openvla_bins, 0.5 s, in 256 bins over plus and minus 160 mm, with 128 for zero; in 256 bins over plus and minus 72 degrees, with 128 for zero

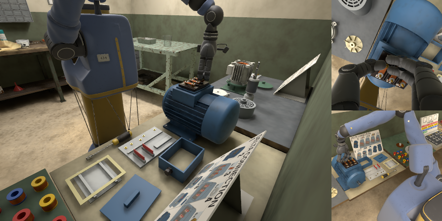R 186 -154 797, -3 86 51, -32 48 -82, 0, tips 0 -13 158, 15 7 158, -15 12 161. Camera 534, 2 -86 -51

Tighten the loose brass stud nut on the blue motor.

123 130 125 125 216 179 0 128 128 128 128 127 128 128 127 127
